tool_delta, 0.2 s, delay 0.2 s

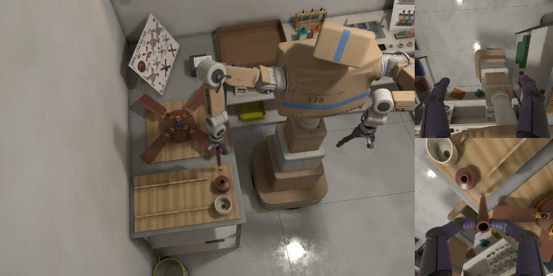R -47 1507 701, 0 100 -1, -78 0 62, 16, tips 0 -17 129, 0 15 130. L 574 1392 665, 0 100 0, -99 0 -11, 126, tips 0 75 146, 0 -74 147. Base. Camera 1754, -6 89 45, 100 7 0

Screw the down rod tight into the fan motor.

R485585456500499500485t500510495i500485492 L500500500 B500500500
